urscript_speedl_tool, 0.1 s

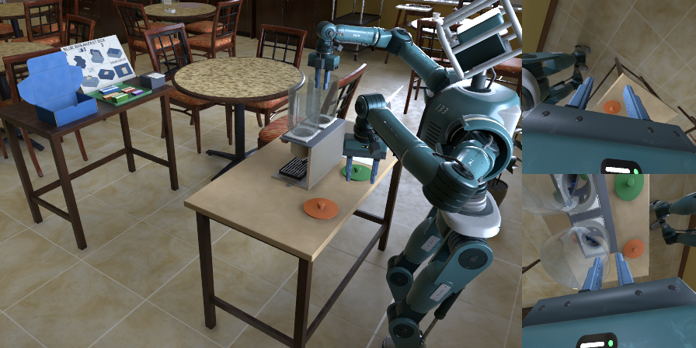R 241 571 1638, -1 100 0, 83 0 -55, 24. L 278 617 1021, 0 100 0, -98 1 20, 55. Base. Camera 1009, 0 51 86, 100 -1 0

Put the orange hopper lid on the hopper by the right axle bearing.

speedl(in_tool([-0.051, 0.071, -0.070, 0.00, 0.00, 0.00]), a=5) # right
rq_move(125) # right
speedl(in_tool([0.000, 0.000, 0.000, 0.00, 0.00, 0.00]), a=5) # left
rq_move(129) # left
set_base([0.000, 0.000, 0.00])
